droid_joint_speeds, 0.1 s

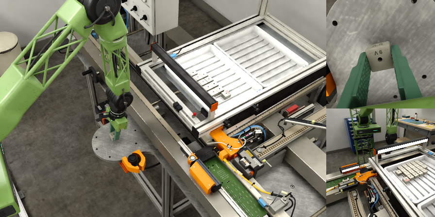R joints -13 54 127 7 11 0, 620 139 34, -20 -2 -98, -11 99 0, 31. Torso joints 789. Base. Camera 344 -884 1380, 30 59 -74, 89 -45 0

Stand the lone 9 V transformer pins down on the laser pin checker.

[0.00, -0.26, 0.03, -0.10, 0.23, 0.10, 0.79, -0.001, 0.000, 0.000, 0.00]
